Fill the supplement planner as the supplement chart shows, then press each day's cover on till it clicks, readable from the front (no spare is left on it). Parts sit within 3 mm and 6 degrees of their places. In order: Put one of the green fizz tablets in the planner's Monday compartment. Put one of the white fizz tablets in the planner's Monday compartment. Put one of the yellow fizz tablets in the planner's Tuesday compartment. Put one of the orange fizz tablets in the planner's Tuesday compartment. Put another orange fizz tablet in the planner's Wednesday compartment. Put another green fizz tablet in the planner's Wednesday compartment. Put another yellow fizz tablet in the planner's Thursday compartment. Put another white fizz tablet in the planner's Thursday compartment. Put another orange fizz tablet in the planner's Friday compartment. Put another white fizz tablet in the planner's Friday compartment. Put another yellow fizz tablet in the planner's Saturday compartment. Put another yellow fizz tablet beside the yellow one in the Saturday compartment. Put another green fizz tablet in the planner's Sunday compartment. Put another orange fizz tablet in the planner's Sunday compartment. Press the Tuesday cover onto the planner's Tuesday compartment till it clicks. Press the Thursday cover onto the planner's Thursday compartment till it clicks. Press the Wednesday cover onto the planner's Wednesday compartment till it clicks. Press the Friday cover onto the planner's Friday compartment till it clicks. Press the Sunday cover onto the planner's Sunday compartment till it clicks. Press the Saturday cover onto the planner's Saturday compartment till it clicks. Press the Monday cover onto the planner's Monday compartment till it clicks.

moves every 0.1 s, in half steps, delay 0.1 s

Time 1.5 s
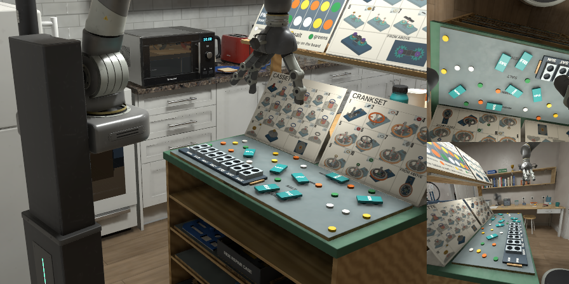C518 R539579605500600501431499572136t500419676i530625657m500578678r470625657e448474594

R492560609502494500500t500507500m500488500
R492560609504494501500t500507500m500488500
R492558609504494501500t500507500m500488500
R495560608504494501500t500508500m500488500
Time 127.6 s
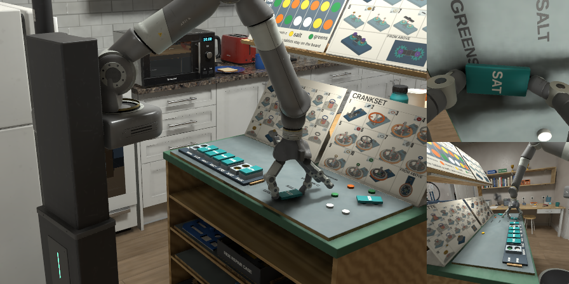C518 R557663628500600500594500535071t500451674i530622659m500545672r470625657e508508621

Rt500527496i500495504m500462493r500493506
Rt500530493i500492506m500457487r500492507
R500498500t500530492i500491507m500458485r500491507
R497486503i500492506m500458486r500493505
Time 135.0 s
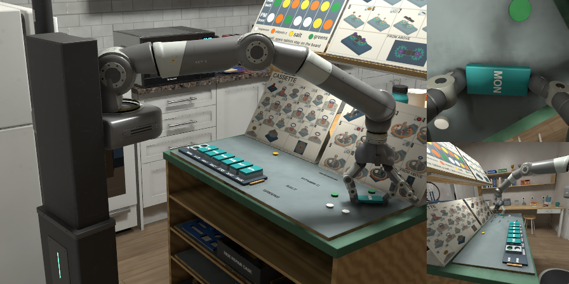C518 R617663619500600500599500487071t500452674i530622659m500546674r470622660e526554619

Rt500520499i500498502m500470496r500498501
Rt500530494i500494505m500456488r500495504
Rt500530493i500492506r500493505
R497490503t500530492i500492506m500458486r500495504
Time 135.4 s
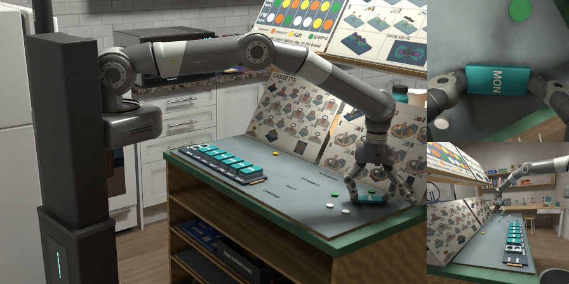C518 R617663619500600500599500487067t500453675i530617664m500543676r470615666e526554620

R492474506i500495504r500497502
R474460523500496500500i500498501r500499500
R451452542500492500500
R427456563500488500500i500499501r500496502
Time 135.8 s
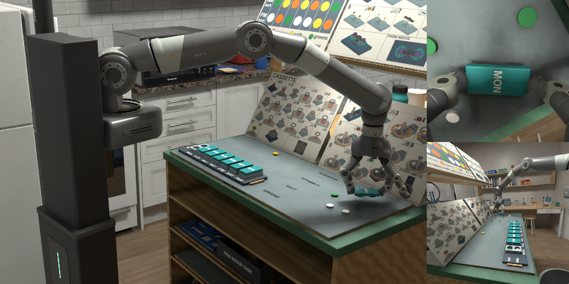C518 R613657622500600500599500489067t500453674i530608670m500544676r470608670e525546621

R410470577500486502500i500495503r500493504
R402486582500486502500i500495503r500492504
R402496584500484502500i500498501r500493503
R402498584500484502500i500498501r500495503
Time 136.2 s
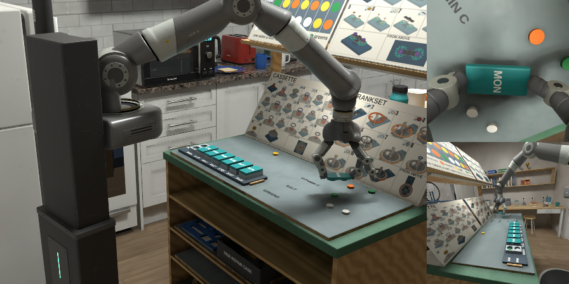C518 R593652639501600500600499500067t500453674i530604672m500544676r470601674e516524629

R402498582500484502500i500498501r500495502
R402500582500484502500
R404500582500486502500i500497501
R404500582500486502500
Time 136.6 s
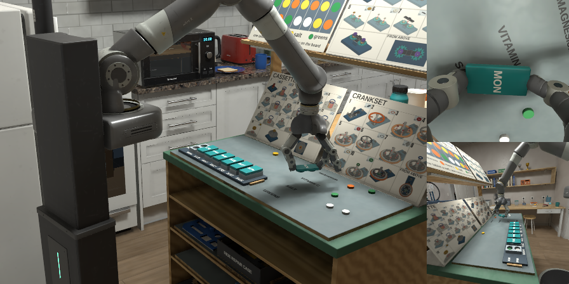C518 R571652658501600500599499512067t500453674i530602673m500544676r470595676e506511638

R404500582500484502500i500497501
R402500582500484502500i500496502
R402500582500484502500
R402500584500484502500i500496502
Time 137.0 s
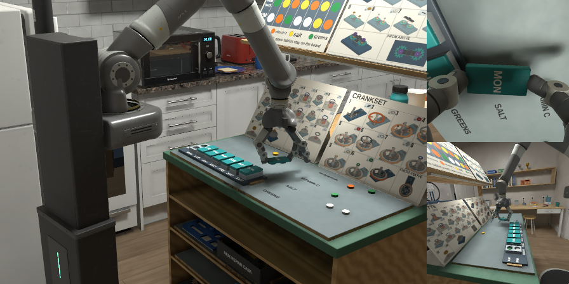C518 R549652676500600500597500524067t500453674i530598675m500544676r470594676e497504648

R404500582500484502500
R404500582500484502500
R402500582500484502500
R404498582502484500500e456492539
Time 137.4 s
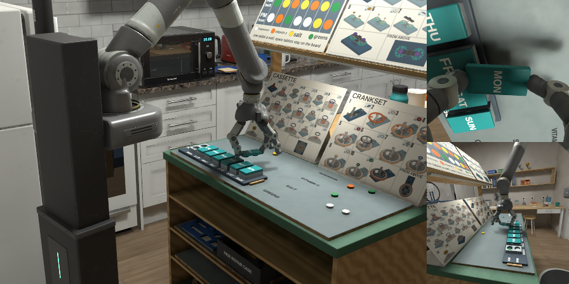C518 R528652694500600500593500536067t500453674i530595676m500544676r470594676e486501659

R404498582502486500500e454494538
R402500582500486500500e451498544
R402502584500484500500e451502544
R404500582500484500500
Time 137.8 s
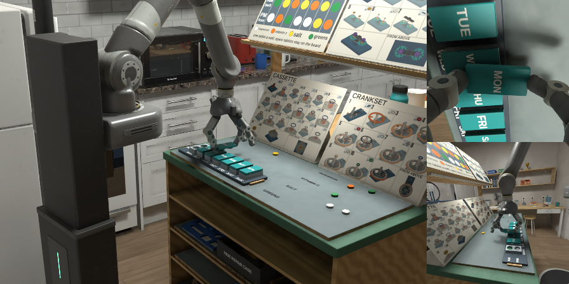C518 R506652713500600500589500546067t500453674i530595676m500544676r470594676e475499668

R407500579500484500500
R424500562500488502500
R449500543502492500500
R474498523502496500500
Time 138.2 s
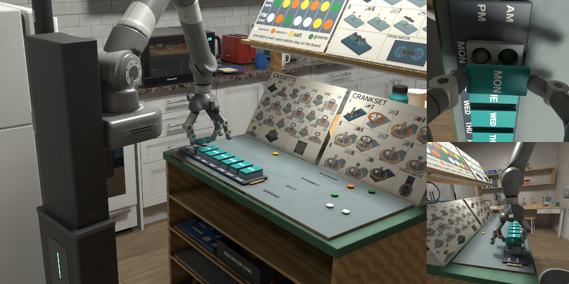C518 R488652728500600500583500555067t500453674i530595676m500544676r470594676e465501677

R492498508
hold
hold
R498500501
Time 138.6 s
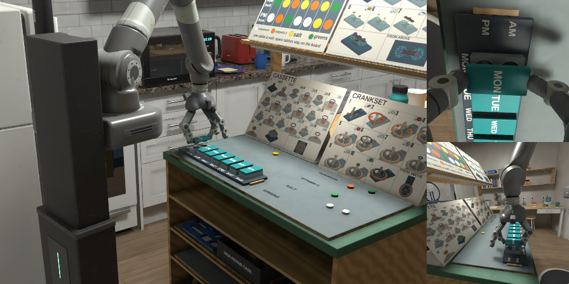C518 R486652731500600500583500556067t500453674i530595676m500544676r470594676e463501679

R495498503500500502500
R495498505
R497500505498500501500
R497500503
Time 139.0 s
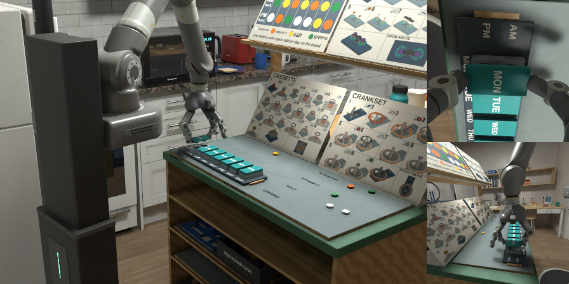C518 R485651731499600500583501556067t500453674i530595676m500544676r470594676e463501679

hold
hold
R499500498502500500500
R497500495506500501500
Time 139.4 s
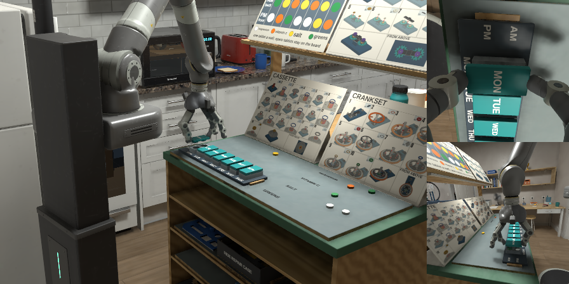C518 R484651732499600499583502556067t500453674i530595676m500544676r470594676e463502679

R496500493505500503500
R496500491505500503500
hold
hold
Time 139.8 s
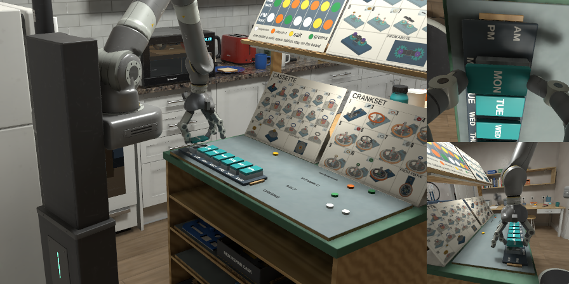C518 R484652730497600503583501556067t500453674i530595676m500544676r470594676e465501677

hold
hold
R502512500503498503500
R501524502
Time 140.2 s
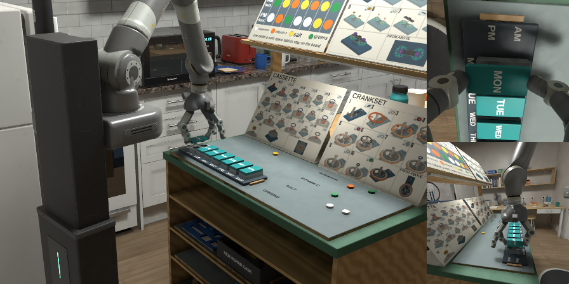C518 R483652730497600504582501557067t500453674i530595676m500544676r470594676e465501677

R502524500503500503500
R498518500
R499512498
R500510500
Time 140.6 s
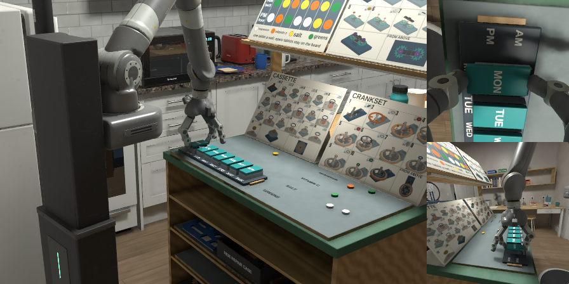C518 R484656731495600506582501557067t500453674i530595676m500544676r470594676e469504678

R500516498
R500522498
R500528498
R500532498
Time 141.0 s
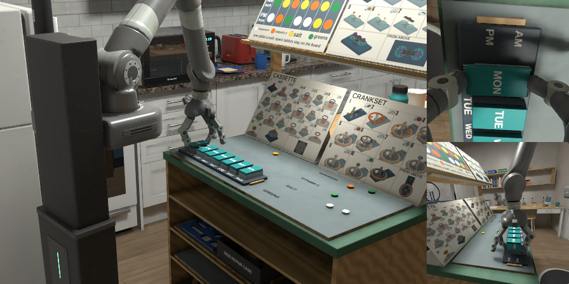C518 R484657731495600506582501557067t500453674i530595676m500543675r470594676e469504678

hold
R499530496
hold
R497526495
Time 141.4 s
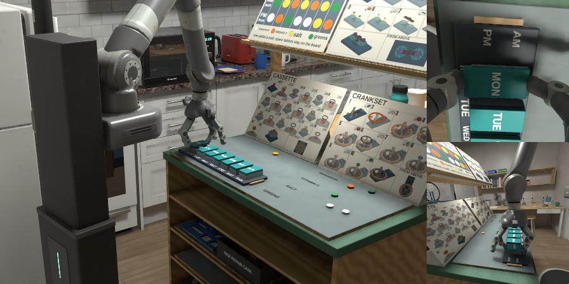C518 R484658731496600507582499557067t500452674i530595676m500542672r470594676e468505679

R497524495
R497510495
R497498495
R497496495
hold
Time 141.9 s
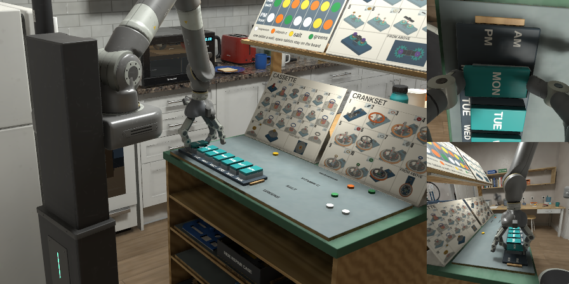C518 R484657731496600506582500557067t500452674i530595676m500542674r470594676e468504678

hold
hold
R500496500
R500492500
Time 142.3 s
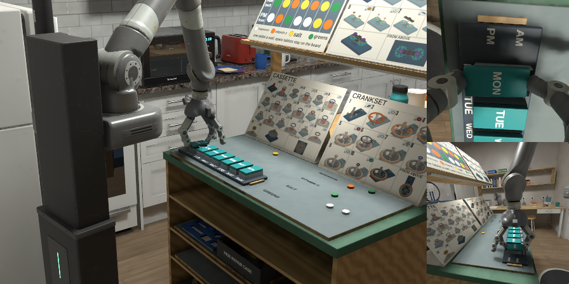C518 R483657730495600506582501557067t500452674i530595676m500543674r470594676e469504678

R500484500
R500478500
R500480500
R500486500
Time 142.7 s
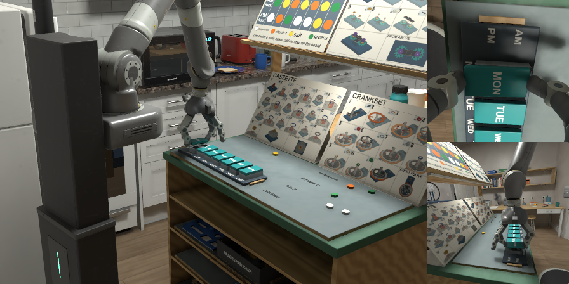C518 R483654731495600506582501557067t500452674i530595676m500543674r470594676e468502676

hold
R502498500
hold
hold
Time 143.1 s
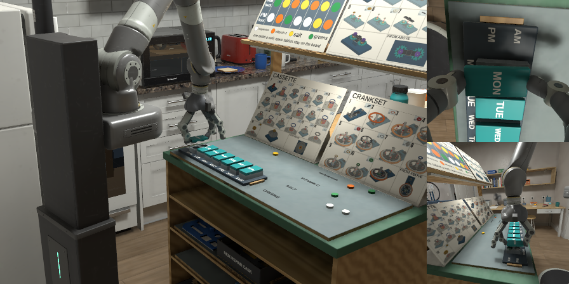C518 R484652731495600506582501557067t500452674i530595676m500543674r470594676e467501675

R498514500499502494500
R498526500498502489500
R498526501
R500518500
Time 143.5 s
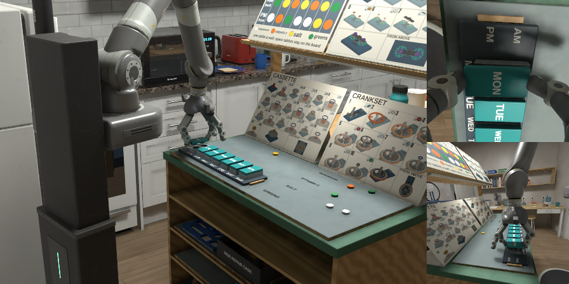C518 R484655731499600505583498556067t500452674i530595676m500543674r470595676e465502678

R502514499500500498500
R500512498
R498514500
R498522500
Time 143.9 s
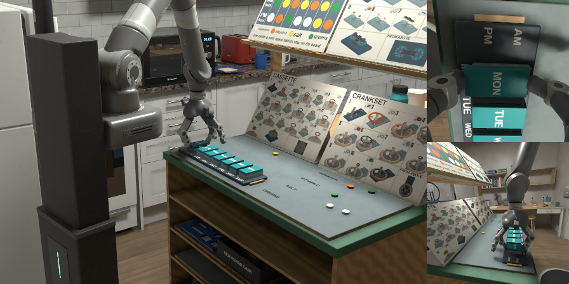C518 R484657731500600505583497556067t500453674i530595676m500543674r470595676e464504680

R498530500
R498536500
R498536500
hold
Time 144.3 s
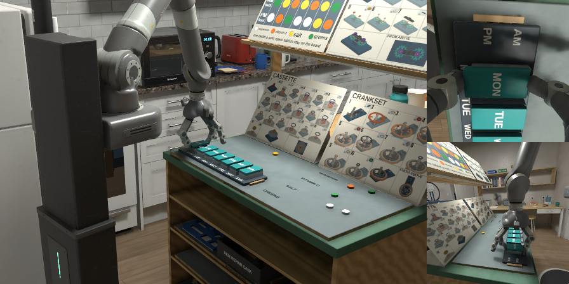C518 R484658731501600506583496556067t500452674i530595676m500542673r470595676e464504681

Rt500528490m500463488
R493528494
hold
R495516497
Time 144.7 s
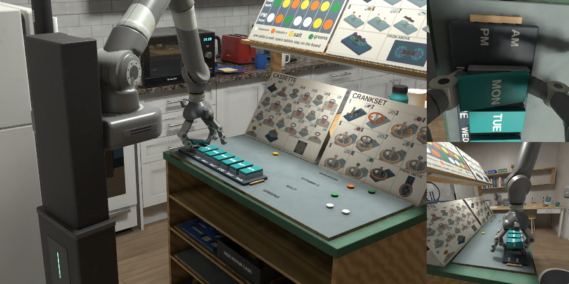C518 R484659731503600507583494556062t500456673i530595677m500541671r470595676e463505682

R495500497
R495494497
R497496497m500460484
Rt500516494m500463483
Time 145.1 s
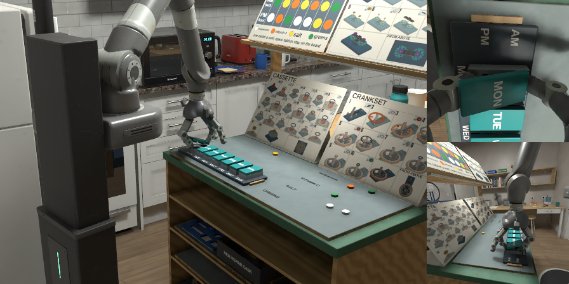C518 R484658731502600506583495556050t500465670i530595677m500538673r470595676e463504681

hold
hold
R497498497
R497492497
